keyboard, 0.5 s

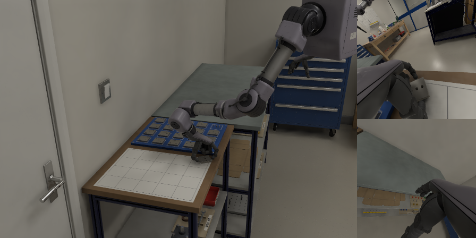R 683 613 2034, 0 100 0, -68 0 74, 96, tips 15 -12 123, 26 105 124, 5 106 125, -16 106 122, -40 102 103. L 99 805 1404, 4 99 -16, -93 -2 -37, 36, tips 16 -11 114, 24 -82 115, 5 -43 74, -11 -40 66, -27 -38 59. Base. Camera 809, -1 40 92, 100 2 0

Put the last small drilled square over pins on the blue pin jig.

L> f13 x23 thumb 1 -11 -5 index -1 12 -7 middle 0 0 -1 ring 0 0 -1
